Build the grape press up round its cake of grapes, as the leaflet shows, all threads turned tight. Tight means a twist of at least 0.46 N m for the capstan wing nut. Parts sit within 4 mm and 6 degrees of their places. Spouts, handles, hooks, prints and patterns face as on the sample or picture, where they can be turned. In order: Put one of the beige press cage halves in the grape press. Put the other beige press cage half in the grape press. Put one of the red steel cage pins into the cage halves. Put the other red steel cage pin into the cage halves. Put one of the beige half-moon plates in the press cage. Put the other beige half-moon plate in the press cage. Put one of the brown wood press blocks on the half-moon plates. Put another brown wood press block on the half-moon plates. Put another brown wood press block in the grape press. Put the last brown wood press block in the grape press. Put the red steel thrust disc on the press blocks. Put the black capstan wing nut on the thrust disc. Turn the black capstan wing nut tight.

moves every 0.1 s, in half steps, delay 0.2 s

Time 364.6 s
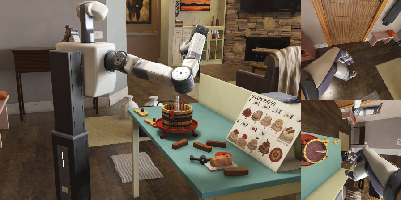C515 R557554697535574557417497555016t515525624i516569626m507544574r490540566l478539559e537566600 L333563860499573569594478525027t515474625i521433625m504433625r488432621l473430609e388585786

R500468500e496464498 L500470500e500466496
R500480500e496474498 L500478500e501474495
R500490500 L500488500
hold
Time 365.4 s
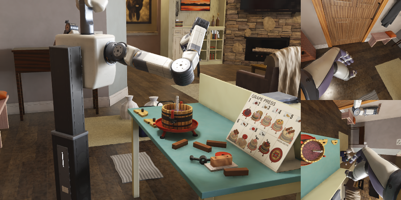C515 R557547697536574557417497555016t515525624i516569626m507544574r490540566l478539559e536559600 L333557860499573569594478525027t515474625i521433625m504433625r488432621l473430609e388578785

B500500475
B500500466
B500500457
B500500449
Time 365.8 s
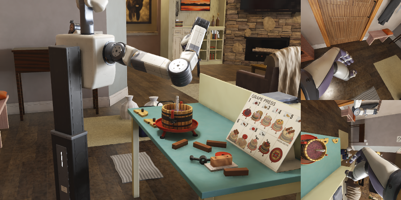C515 R559547686540574554421497561016t515525624i516569626m507544574r490540566l478539559e532559591 L347557865504573569596478518027t515474625i521433625m504433625r488432621l473430609e397578787

B500500443
B500500436
B500500430
B500500425
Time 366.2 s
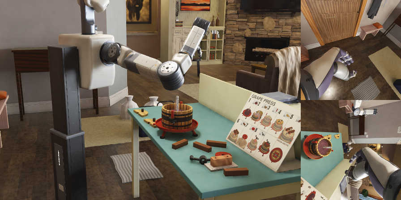C515 R561547661548574547432497574016t515525624i516569625m507544574r490540566l478539559e517559572 L383557873516573567597478502027t515474625i521433625m504433625r488432621l473430609e418578787

B500500423
B500500422
B500500419
B500500419
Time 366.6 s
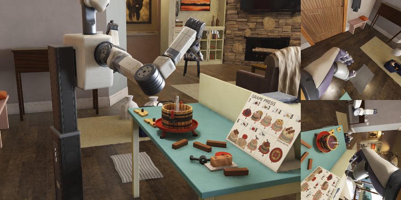C515 R556547626558574535451497587016t515525624i516569626m507544574r490540566l478539559e493559549 L433557873531573561595478479027t515474625i521433625m504433625r488432621l473430609e447578782

B500500421
B500500423
B500500426
B500500431
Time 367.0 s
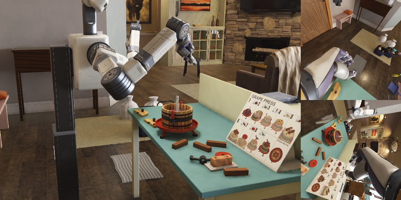C515 R543547592564574520474497597016t515525624i516569625m507544574r490540566l478539559e463559533 L483557862545573552587478457027t515474625i521433625m504433625r488432621l473430609e474578770

B500500436
B500500443
B500500450
B500500458
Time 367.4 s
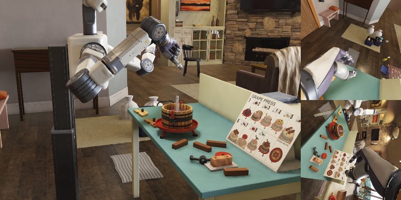C515 R526547567567574506494497600016t515525624i516569625m507544574r490540566l478539559e436559525 L521557844554573542577478440027t515474625i521433625m504433625r488432621l473430609e494578755

B500500466
B500500475
B500500485
B500500493
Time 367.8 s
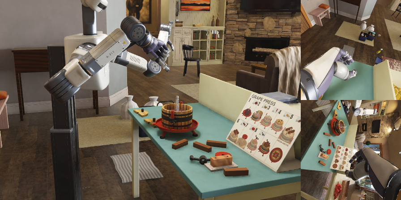C515 R515547555567574499505497600016t515525624i516569626m507544574r490540566l478539559e421559523 L540557831558573536570478432027t515474625i521433625m504433625r488432621l473430609e504578745

hold
hold
hold
hold
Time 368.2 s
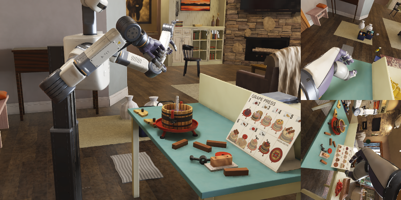C515 R513547554567574498506497600016t515525624i516569625m507544574r490540566l478539559e419559523 L542557829559573535569478431027t515474625i521433625m504433625r488432621l473430609e505578744

hold
Li500498500
Lt499507501i501490502m500495501r500504498l500501500
Lt499521502i501477502m500483502r501518487l503512496
Lt500532499i502468499m501470501r502529466l506526482
Lt501531497i502475498m502468499r502524456l506529463
